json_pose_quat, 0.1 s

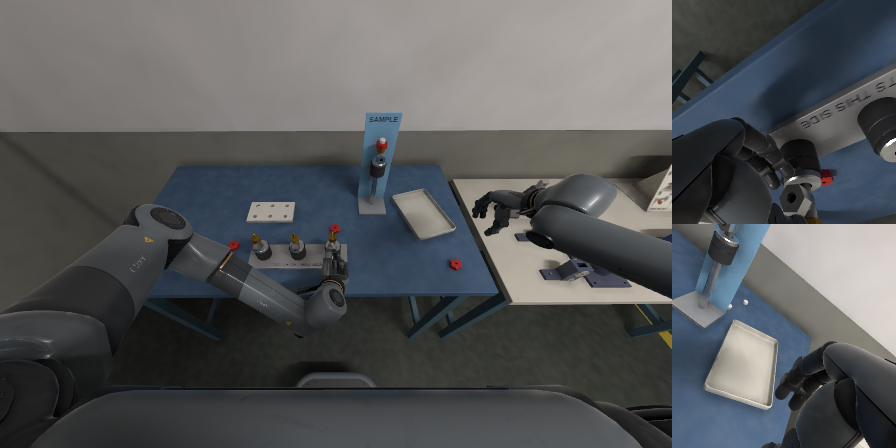R 501 -401 223, 0 1 -100, 100 0 0, 43, tips 16 17 123, 26 77 124, 6 76 124, -13 40 67. L 481 11 91, 100 1 1, -1 27 96, 36, tips 17 -21 123, 26 -73 125, 6 -73 125, -13 -41 65. Base. Head 0 52. Camera 125 -1 696, 62 0 -79, 0 -100 0
{"right": {"position": [0.501, -0.401, 0.223], "rotation": [0.003, -0.709, -0.706, -0.002], "gripper": 0.043, "thumb": [0.016, 0.017, 0.123], "index": [0.026, 0.077, 0.124], "middle": [0.006, 0.076, 0.124], "ring": [-0.013, 0.040, 0.067]}, "left": {"position": [0.481, 0.011, 0.091], "rotation": [0.563, 0.421, 0.566, 0.432], "gripper": 0.036, "thumb": [0.017, -0.021, 0.123], "index": [0.026, -0.073, 0.125], "middle": [0.006, -0.073, 0.125], "ring": [-0.013, -0.041, 0.065]}, "base": [0.000, 0.000, 0.000], "head": [0.000, 0.907]}

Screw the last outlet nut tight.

{"right": {"thumb": [0.017, 0.017, 0.124], "ring": [-0.013, 0.040, 0.066]}, "left": {"position": [0.480, 0.012, 0.090], "rotation": [0.648, 0.285, 0.643, 0.291], "ring": [-0.013, -0.041, 0.066]}}
